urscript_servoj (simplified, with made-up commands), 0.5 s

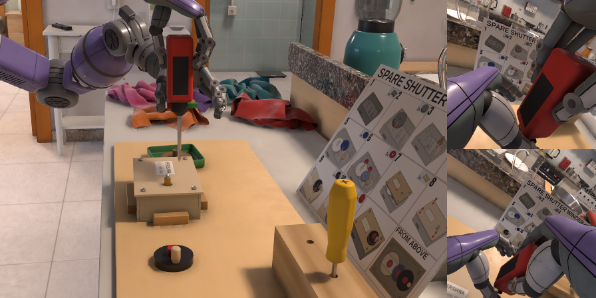R joints 150 24 -93 105 -101 89 -95, 523 -8 282, 1 -2 -100, 100 -8 1, 36, tips 14 19 125, 22 69 125, 4 71 126, -13 70 120. L joints 79 37 -40 118 56 -58 79, 539 -12 207, -1 -84 -54, -100 2 -1, 85, tips 15 3 124, 21 -96 126, 4 -97 125, -12 -98 122. Torso joints 355. Base. Camera 414 -905 445, 19 92 -33, 98 -19 3
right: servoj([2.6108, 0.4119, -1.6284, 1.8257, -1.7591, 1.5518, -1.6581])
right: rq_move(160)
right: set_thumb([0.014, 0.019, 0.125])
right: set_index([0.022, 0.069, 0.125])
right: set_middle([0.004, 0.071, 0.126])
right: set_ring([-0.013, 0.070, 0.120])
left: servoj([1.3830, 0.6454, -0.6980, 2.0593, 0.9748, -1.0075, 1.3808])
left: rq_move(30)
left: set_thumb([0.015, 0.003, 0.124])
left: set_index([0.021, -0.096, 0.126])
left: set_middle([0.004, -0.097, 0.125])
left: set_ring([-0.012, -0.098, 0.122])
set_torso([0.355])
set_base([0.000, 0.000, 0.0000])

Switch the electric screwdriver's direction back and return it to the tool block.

right: servoj([2.6114, 0.4118, -1.6265, 1.8230, -1.7552, 1.5537, -1.6615])
right: rq_move(200)
right: set_thumb([0.017, 0.062, 0.108])
right: set_index([0.021, 0.048, 0.118])
right: set_middle([0.004, 0.057, 0.121])
right: set_ring([-0.012, 0.061, 0.117])
left: servoj([1.3956, 0.7647, -0.6363, 2.1175, 1.1051, -1.0138, 1.3656])
left: set_thumb([0.015, 0.002, 0.124])
